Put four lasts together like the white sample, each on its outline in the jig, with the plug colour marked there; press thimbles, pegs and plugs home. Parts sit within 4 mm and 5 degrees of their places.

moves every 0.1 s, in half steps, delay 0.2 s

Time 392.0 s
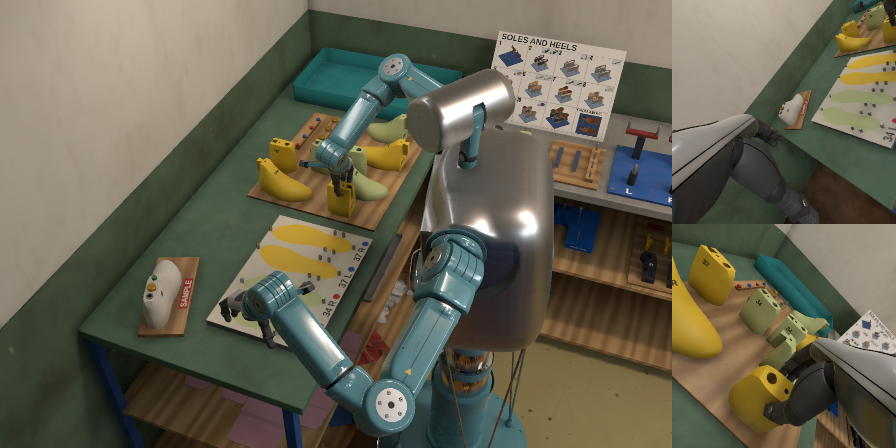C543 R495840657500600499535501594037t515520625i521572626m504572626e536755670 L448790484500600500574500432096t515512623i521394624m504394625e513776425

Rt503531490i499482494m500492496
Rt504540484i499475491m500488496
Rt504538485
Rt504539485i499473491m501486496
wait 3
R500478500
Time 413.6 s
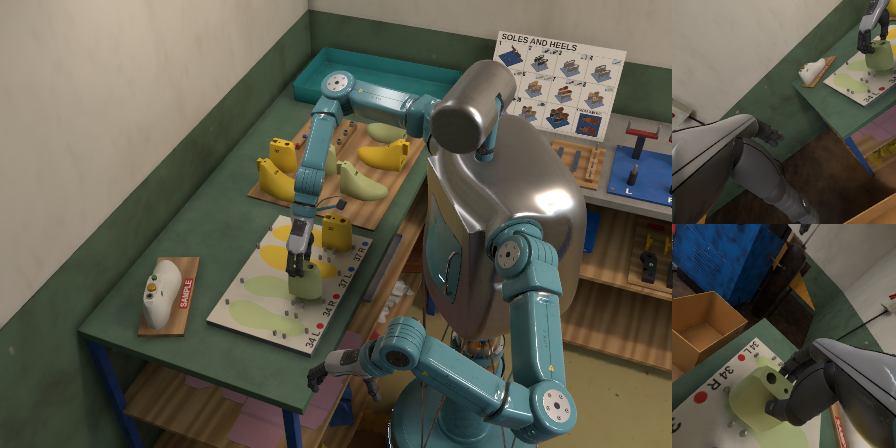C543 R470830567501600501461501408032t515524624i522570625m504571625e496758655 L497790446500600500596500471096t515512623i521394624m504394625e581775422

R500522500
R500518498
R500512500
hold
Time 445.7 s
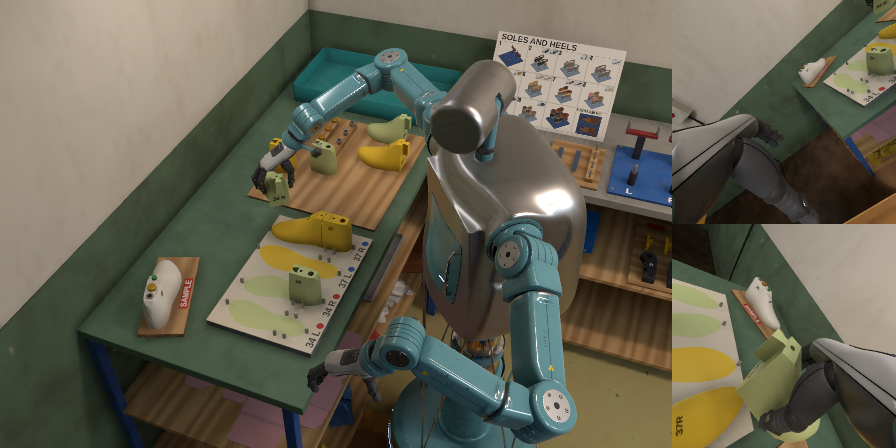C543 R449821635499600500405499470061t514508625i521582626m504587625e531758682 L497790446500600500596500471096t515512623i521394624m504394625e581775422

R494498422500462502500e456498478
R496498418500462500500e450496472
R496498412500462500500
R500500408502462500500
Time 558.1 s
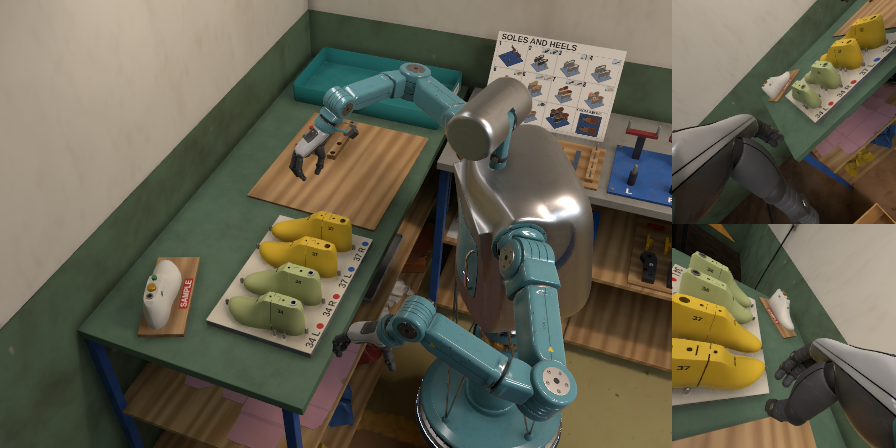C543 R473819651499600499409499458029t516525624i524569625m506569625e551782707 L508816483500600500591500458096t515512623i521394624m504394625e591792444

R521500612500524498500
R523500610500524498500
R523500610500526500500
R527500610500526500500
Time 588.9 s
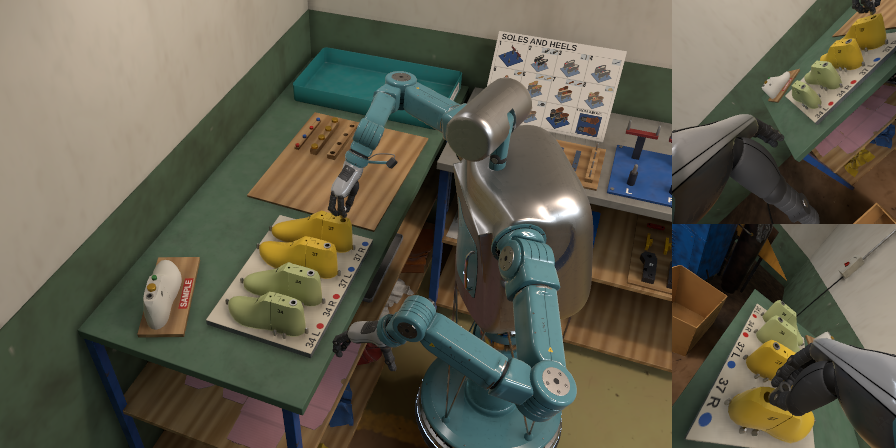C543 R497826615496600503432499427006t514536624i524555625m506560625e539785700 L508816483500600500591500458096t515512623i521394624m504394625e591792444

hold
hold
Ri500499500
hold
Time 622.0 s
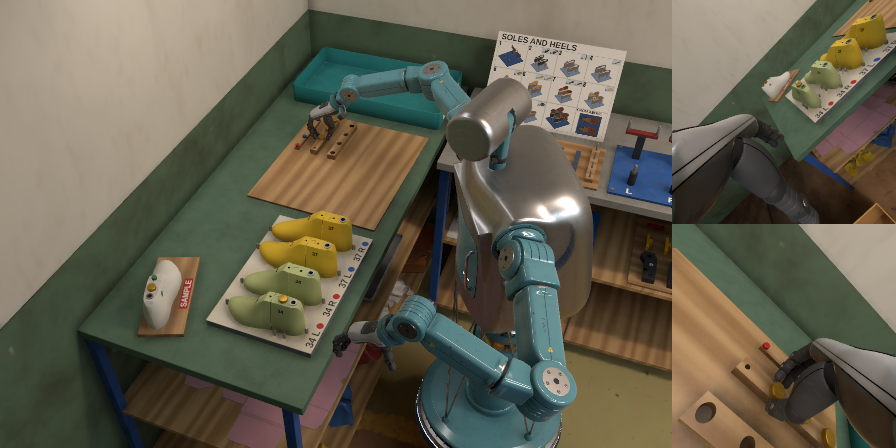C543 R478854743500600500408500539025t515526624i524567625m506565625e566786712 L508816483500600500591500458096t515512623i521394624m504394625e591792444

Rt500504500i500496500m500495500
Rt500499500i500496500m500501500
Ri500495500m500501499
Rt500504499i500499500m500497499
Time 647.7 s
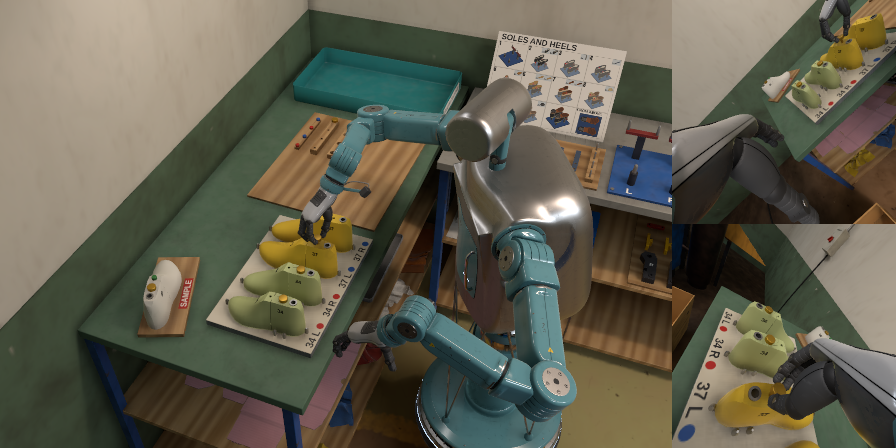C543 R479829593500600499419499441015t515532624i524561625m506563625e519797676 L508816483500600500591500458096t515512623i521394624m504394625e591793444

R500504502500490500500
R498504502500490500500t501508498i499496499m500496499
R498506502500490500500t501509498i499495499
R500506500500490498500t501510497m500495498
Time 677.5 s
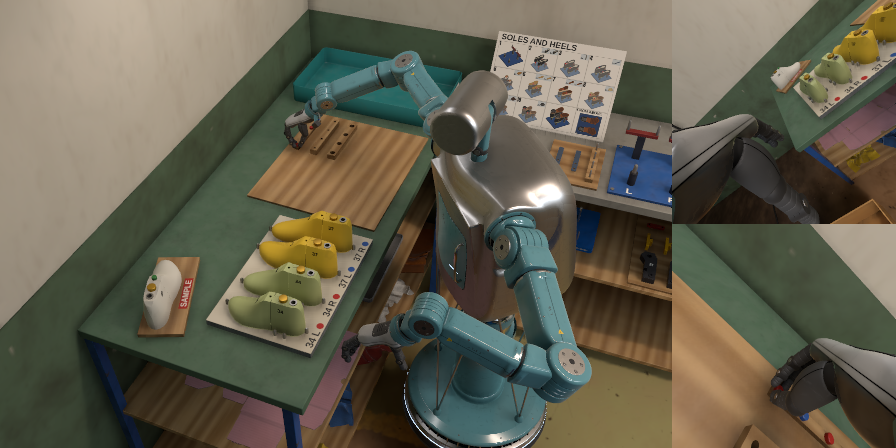C543 R458857737500600499407500538005t516538623i524556626m506560625e547781720 L513816482500600500596500472096t515512623i521394624m504394625e600793455

Ri498493497
Rt500508498m499494498
R502498500
R502480500
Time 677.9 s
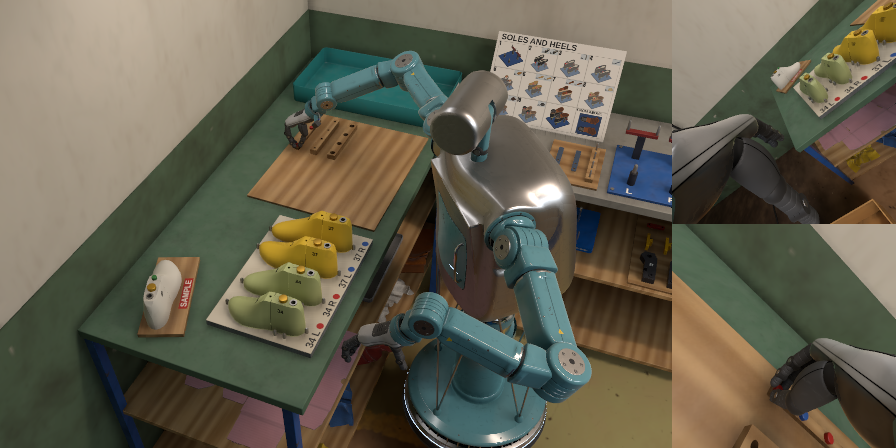C543 R458857737500600499407500538004t516538624i525555626m507560625e547781720 L513816482500600500596500472096t515512623i521394624m504394625e600793455

R502454502
R500422500t500506498i499495499m500495498
R498402498t500505498i499498500m500496498e526484504
R498394490500498500500e522490504
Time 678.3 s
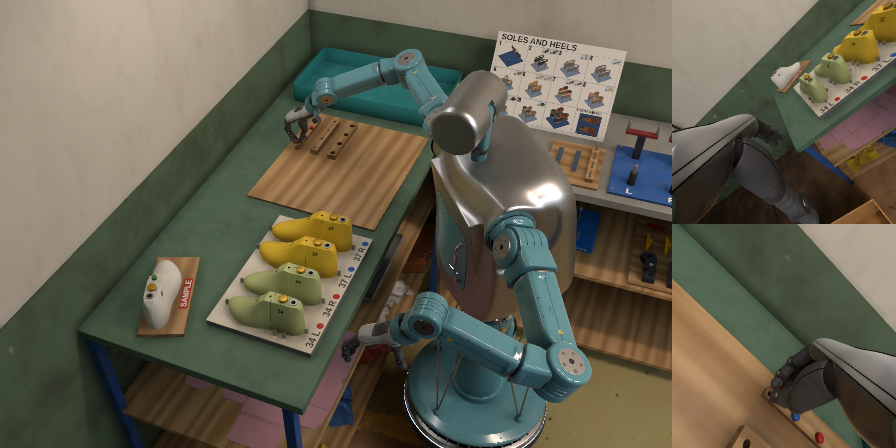C543 R458853737500600500407500538003t516539624i524553625m506560625e549780720 L513816482500600500596500472096t515512623i521394624m504394625e600793455

R498394476500496500500t500506498
R498412448500490500500t500507497i499497498
R496436420500486500500t500508497i499496498m500495498
R494462400500482500500t500509497
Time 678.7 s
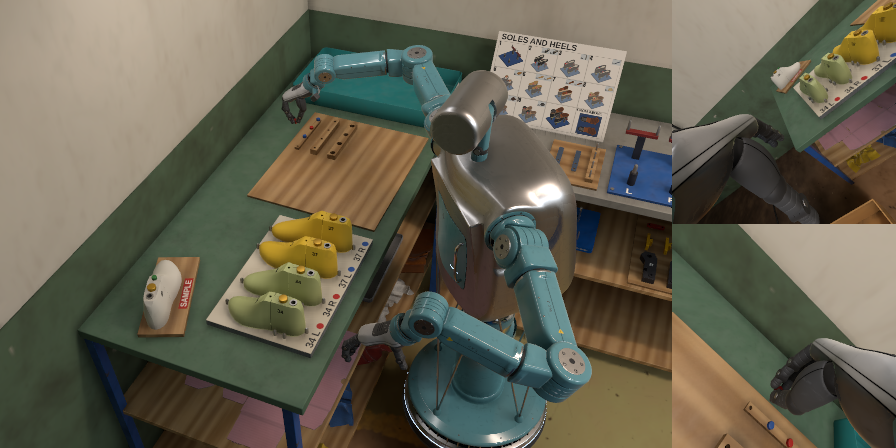C543 R458829734500600500407500536003t515538624i524553625m506560625e553777721 L513816482500600500596500472096t515512623i521394624m504394625e600792455

R495484392500480500500
R495498388498480500500i499497499
R497502388498480498500
R497500388500478500500
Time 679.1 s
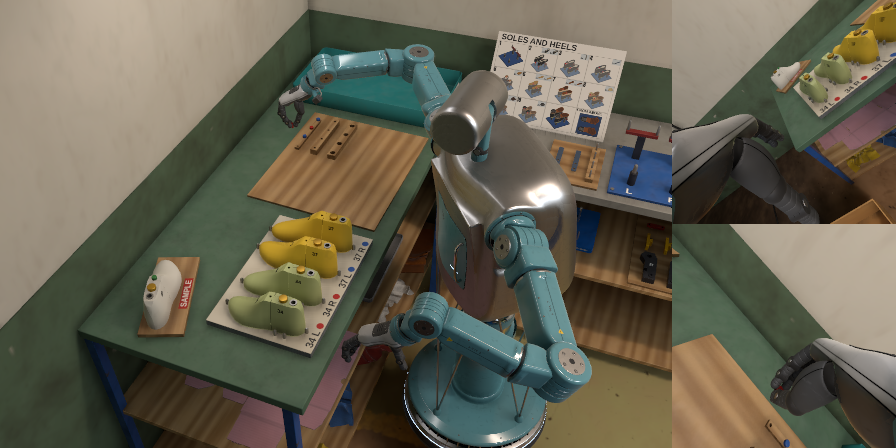C543 R457822715499600500403499525003t515538624i524553625m506560625e553776721 L513816482500600500596500472096t515512623i521394624m504394625e600793455

R495500386500478500500
R495500386498480500500
R495502388498480500500
R497500388500478500500
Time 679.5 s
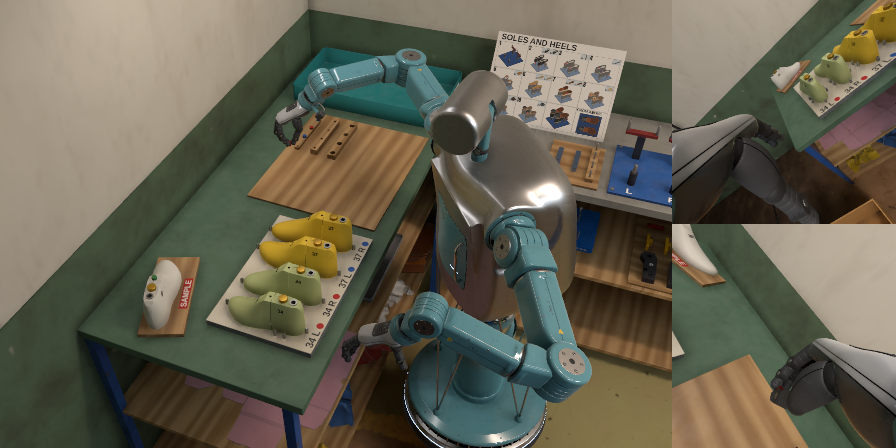C543 R456822688500600500400500508003t515538624i523553625m506560625e547779720 L513816482500600500596500472096t515512623i521394624m504394625e600793455

R497500388500478500500
R495500388498480500500t500506498
R495500388498480498500t500505499i500498500e432522464
R495500388500478500500m500496498e430520458
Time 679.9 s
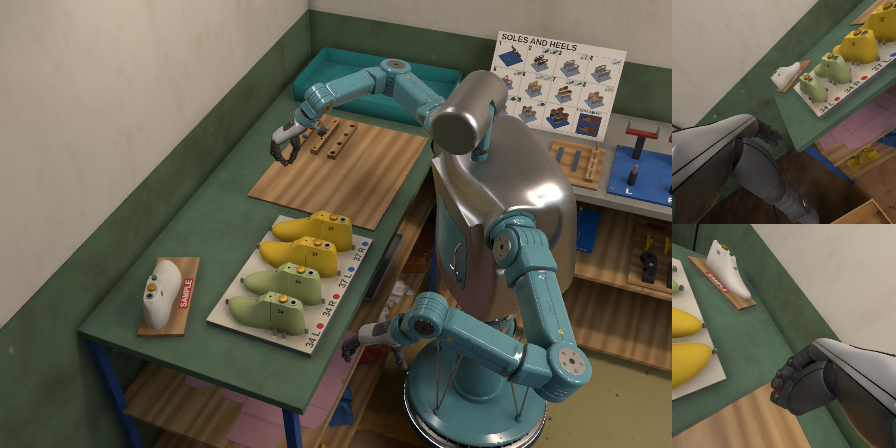C543 R455822664499600500400499492003t515538624i523553625m506560625e535784716 L513816482500600500596500472096t515512623i521394624m504394625e600793455

R497498388500478500500e430518452
R497500388500480500500t500506498
R495500388500480500500
R497502386500480500500
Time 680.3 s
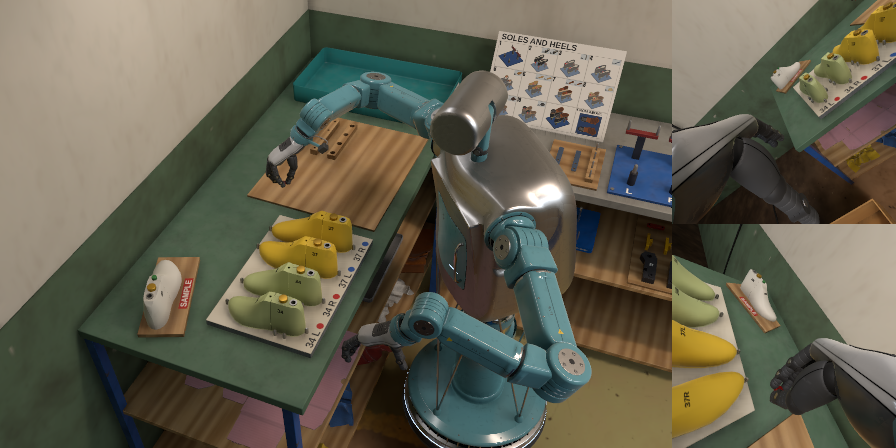C543 R455822643500600500402500479003t515538624i524553625m506560625e521789707 L513816482500600500596500472096t515512623i521394624m504394625e600793455

R497500388498480500500
R497500388498478502500
R495500388500478502500e450504420
R495500388500480500500e454498416
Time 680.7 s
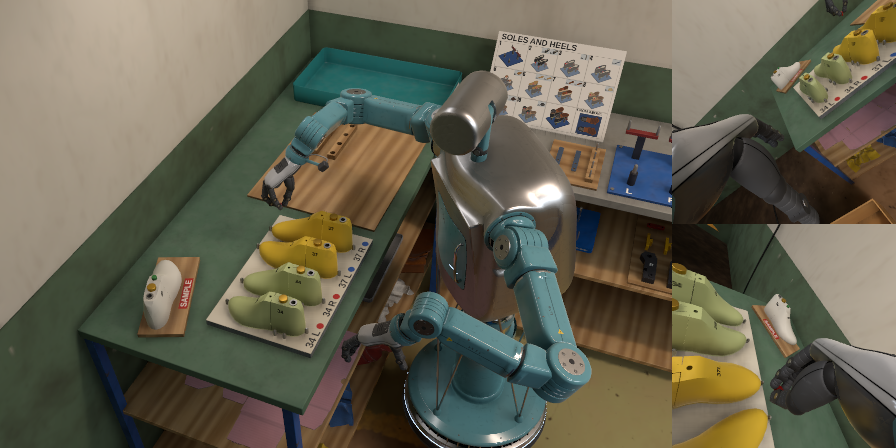C543 R453822616500600500407500463003t515538624i524553626m506560625e506793692 L513816482500600500596500472096t515512623i521394624m504394625e600793455

R495498388498480500500
R497502388498480500500t500507498i499498499m500495498
R497500388500480502500t500508497i499497499
R497500388500478502500t500509497m500494498
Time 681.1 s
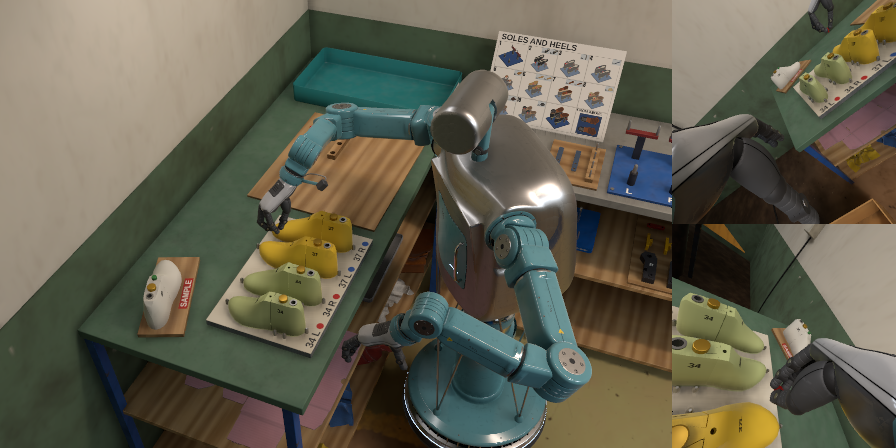C543 R453822595500600500413500451003t515538624i524553626m506560625e497793674 L513816482500600500596500472096t515512623i521394624m504394625e600792455

R497500388500478502500
R497500388498480500500m500493497
R497500390498480500500e494484402
R496502396498482502500
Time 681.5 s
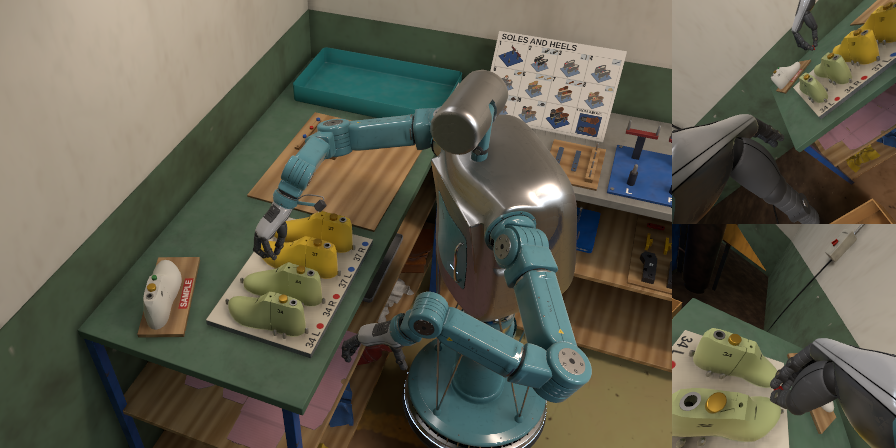C543 R452822571500600500422500438003t515538624i524553625m506560625e492793654 L513816482500600500596500472096t515512623i521394624m504394625e600792455

R494506410498484502500
R496516442498490502500
R498522474498494502500
R498518494t500507498m500494498
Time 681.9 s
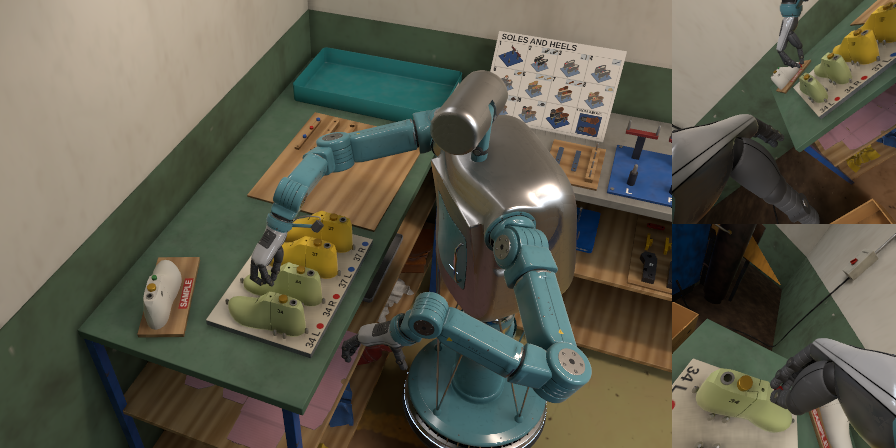C543 R451823549500600500431500428003t515538624i524553625m506560625e492791634 L513816482500600500596500472096t515512623i521394624m504394625e600793455

R498508500500500500500t500506498i500498499m500495498
hold
hold
hold
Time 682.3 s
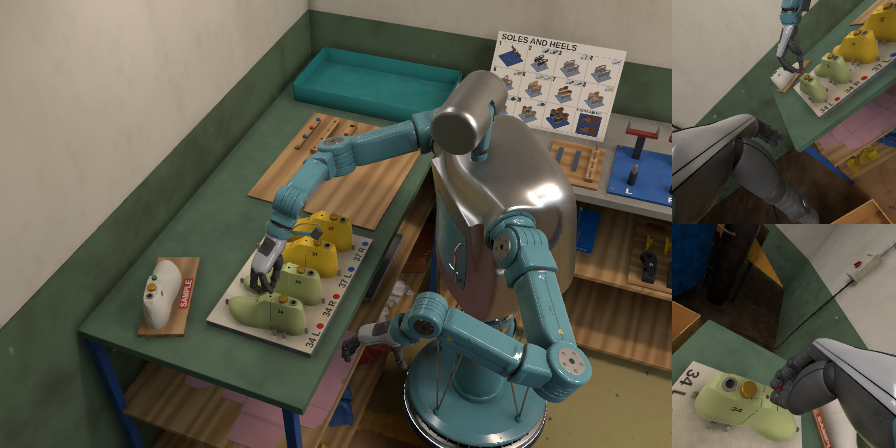C543 R451826546500600500433500426003t515538624i524552625m506560625e493792631 L513816482500600500596500472096t515512623i521394624m504394625e600793455

R500500500
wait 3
R500506500
R502512500498500502500
R502516502
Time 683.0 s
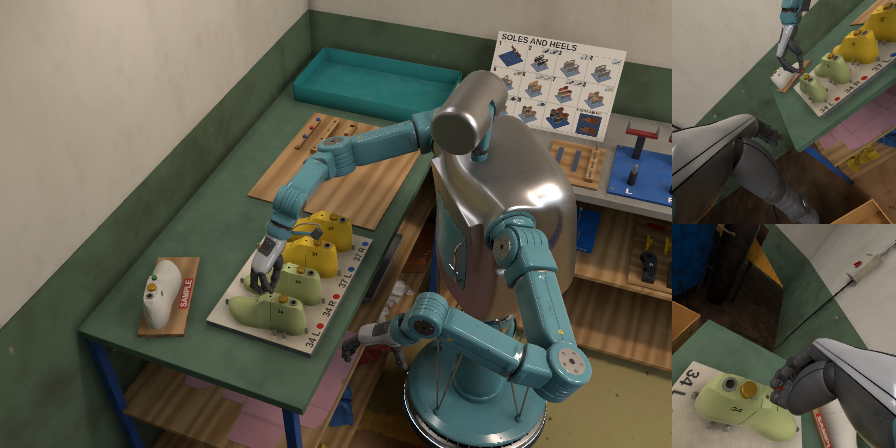C543 R451826546500600500433500426003t515538624i524552625m506560625e493792631 L513816482500600500596500472096t515512623i521394624m504394625e600793455

R500516502
R500514500
R500512498500502500500
R500508500500510500500
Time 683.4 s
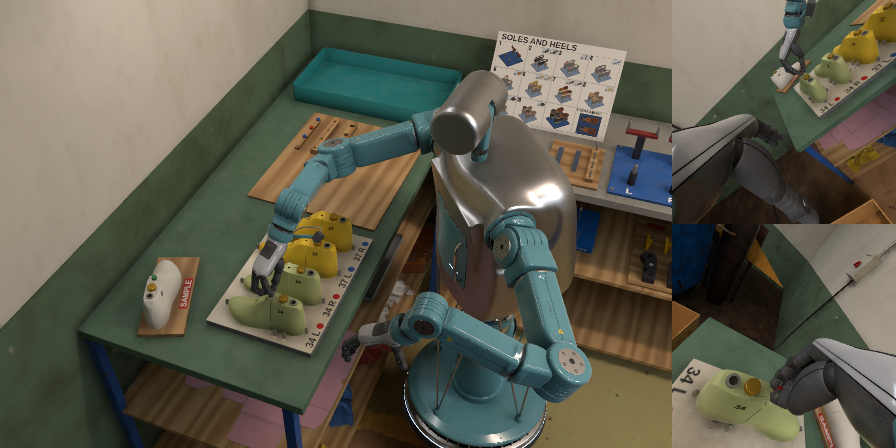C543 R451829546499600499433498426003t515538624i524552625m506560625e493794632 L513816482500600500596500472096t515512623i521394624m504394625e600793455

R500506500500520500500
R500504498500524500500
R500504498500526500500
R500502500500526500500
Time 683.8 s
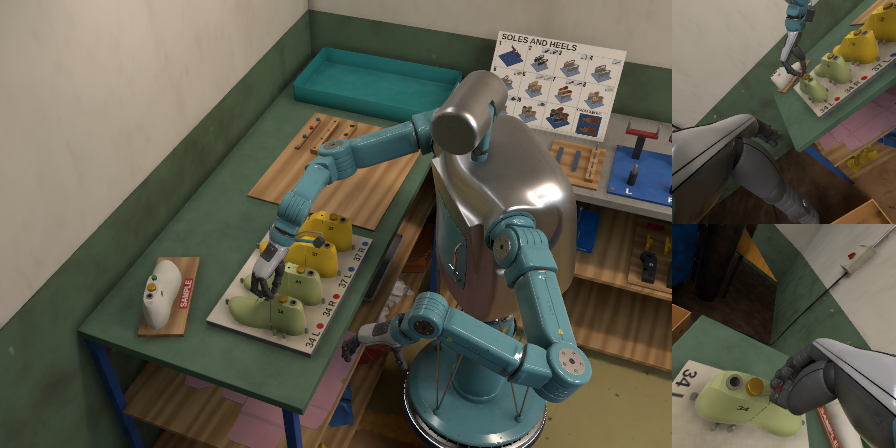C543 R451831546499600499427498431003t515538624i524552625m506560625e493795631 L513816482500600500596500472096t515512623i521394624m504394625e600793455

R500500500500524500500
R500500500500514500500
hold
hold
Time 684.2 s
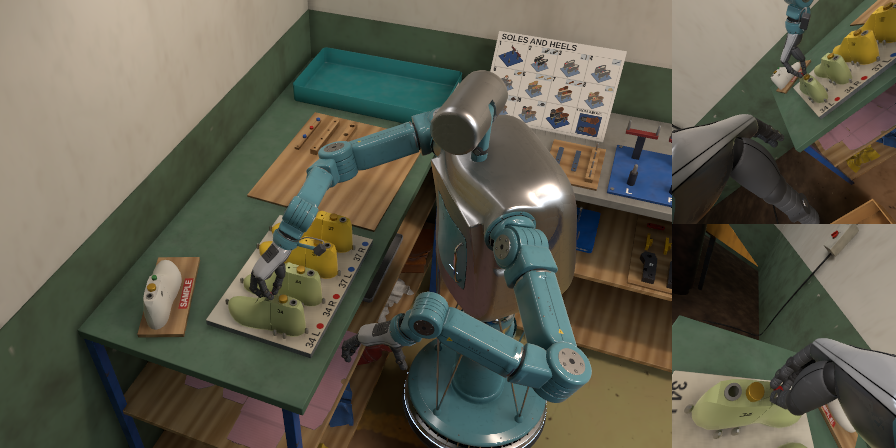C543 R451831546499600499415499447003t515538624i524552625m506560625e494795629 L513816482500600500596500472096t515512623i521394624m504394625e600793455

R500500500t500505499i499499500m500496498
Rt500502500m500499500
Rt500499500i500501500m500501500
Rm500501500
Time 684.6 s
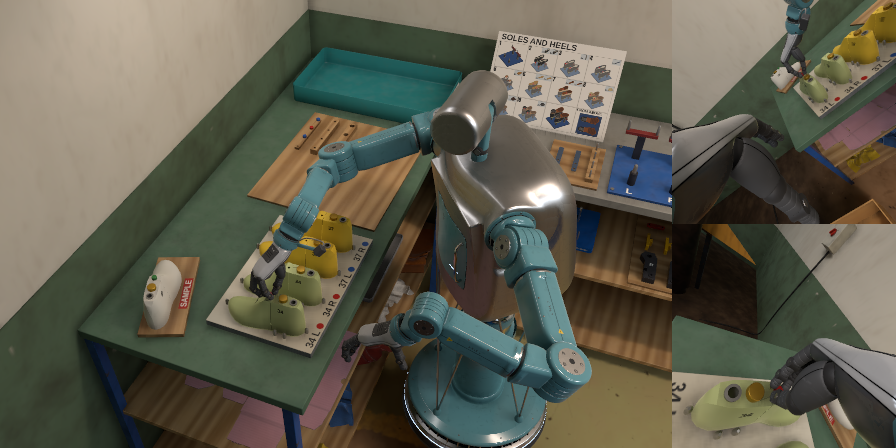C543 R451831546499600499415499448003t515538624i524552625m506560625e494795629 L513816482500600500596500472096t515512623i521394624m504394625e600793455

Rt500498500i501502500m500502500
Rt500498500i500503500m500503500
Rt500494500i501509500m500506500
Ri500510500m500504500
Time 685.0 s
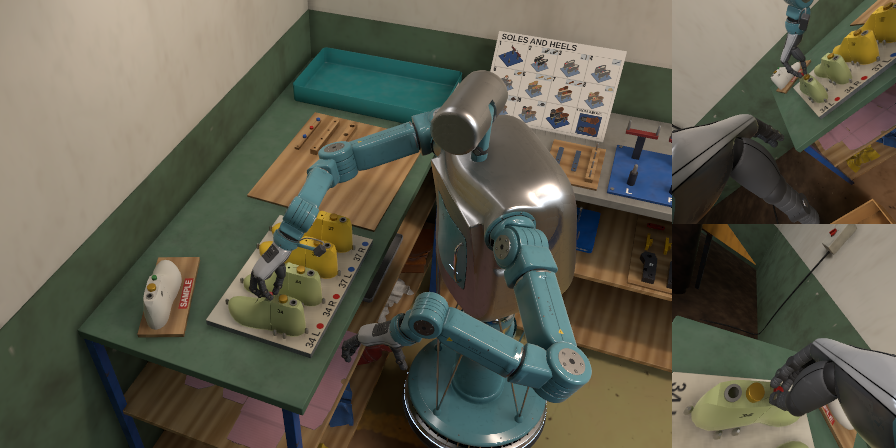C543 R451831546499600499415499447007t515536624i525554625m506562625e494795629 L513816482500600500596500472096t515512623i521394624m504394625e600793455

Rm500501500
Rm500498500
R500498500i499501500
R500482500500490500500
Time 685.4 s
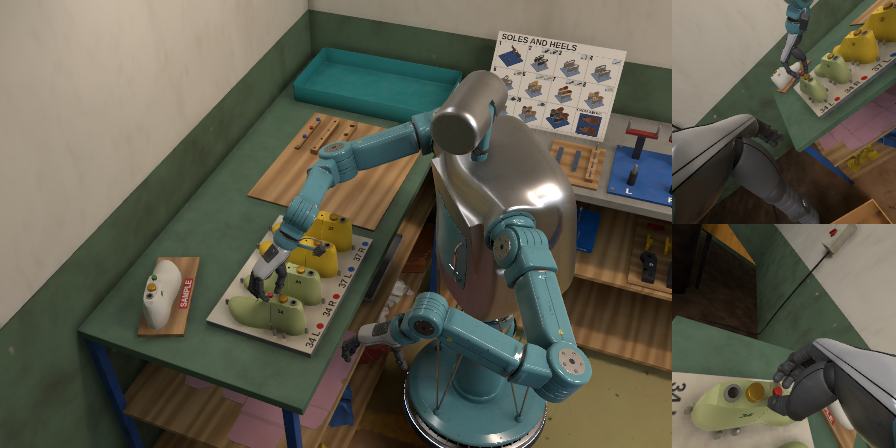C543 R451831546499600499415499447019t515530624i525563625m506566625e494795629 L513816482500600500596500472096t515512623i521394624m504394625e600793455

R500466498500480500500t500499500
R492472496500478500500
R486490490502478500500
R484498488502478500500
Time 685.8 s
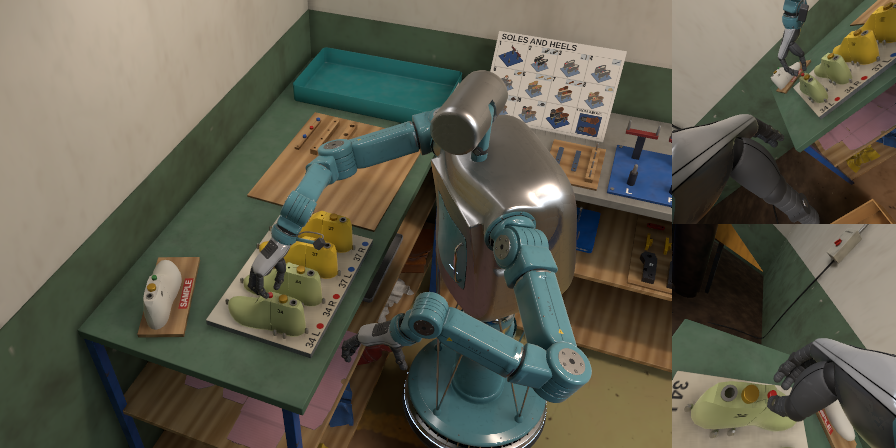C543 R451827546499600499420498440019t515530624i524564625m506564625e493793629 L513816482500600500596500472096t515512623i521394624m504394625e600793455

R484498488500480498500
R488500492500486498500
R492504494500490500500
R496510496
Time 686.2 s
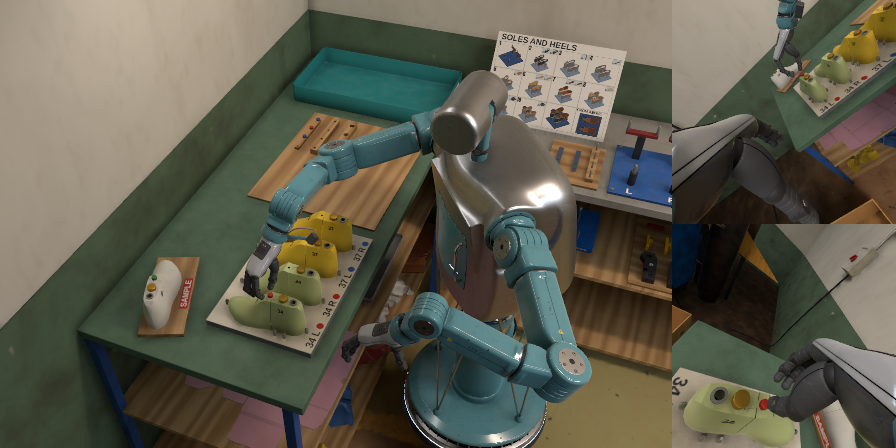C543 R448826544500600500429500430020t515529624i524564625m506564625e494792626 L513816482500600500596500472096t515512623i521394624m504394625e600793455

R498514498
R500514500e500500502
R500514500
R500512502500500500500
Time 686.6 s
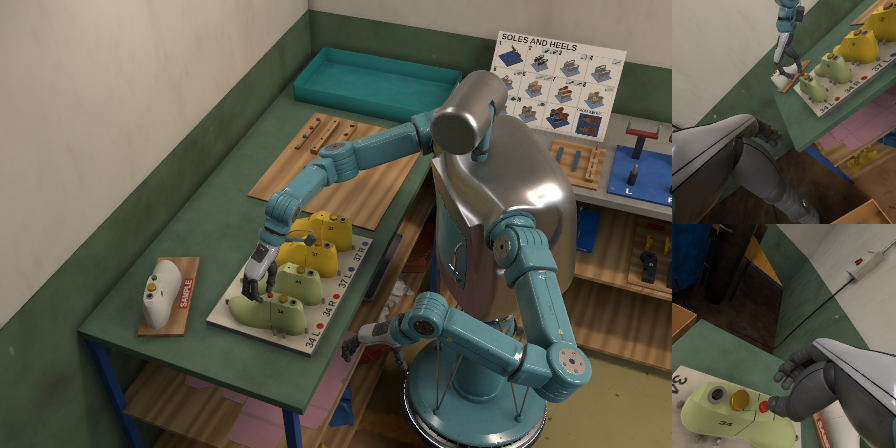C543 R446828543500600500432500427020t515529624i524564625m506564625e494792625 L513816482500600500596500472096t515512623i521394624m504394625e600793455

R500514502
R498518502
R498522502
R498526502t501499501
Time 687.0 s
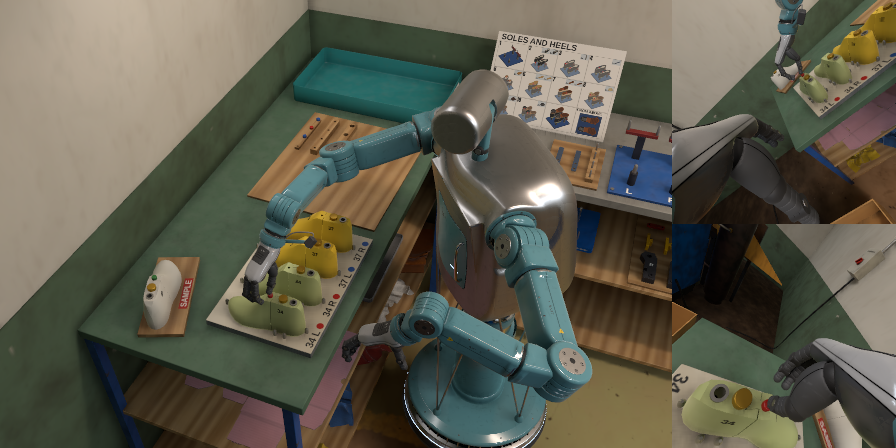C543 R447830543500600500432500426019t515530624i524564625m506564625e494792625 L513816482500600500596500472096t515512623i521394624m504394625e600792455

R498530502
R498530502
hold
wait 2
Rt501498501
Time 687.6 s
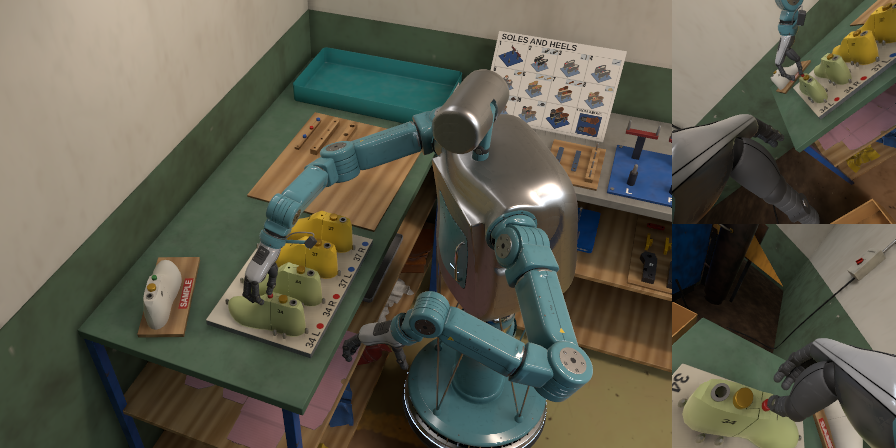C543 R447830543500600500432500426019t515530624i524564625m506564625e494793625 L513816482500600500596500472096t515512623i521394624m504394625e600792455

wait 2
Rt501497501
R496522502
R496502502
R498476506500502500500t501495501i500501500m501502500
R500444516500504502500t500495501
R502432540500508502500t499499500i500501500
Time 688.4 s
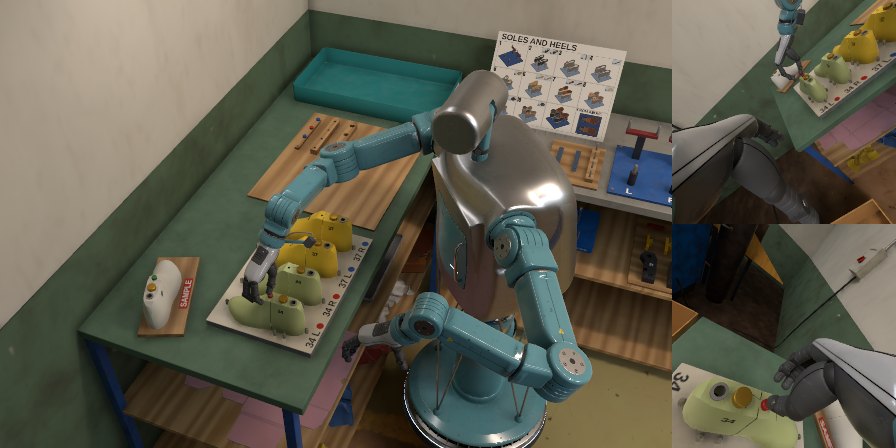C543 R446830543501600500432501426019t516530624i524564625m506564625e494792625 L513816482500600500596500472096t515512623i521394624m504394625e600792455

R504458574500516500500i500501500
R502488598500522500500t499502499e486504600
R501502610500524500500
R503502610500524498500
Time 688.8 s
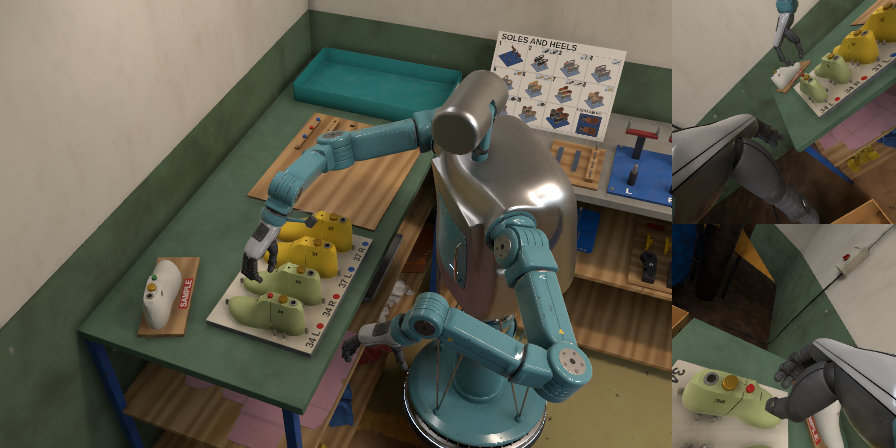C543 R447819554500600500426500433024t515526625i524566625m507566625e492789633 L513816482500600500596500472096t515512623i521394624m504394625e600792455

R505502610500524498500
R503504610500526498500
R503504612500526498500
R503504612502524498500e522500588
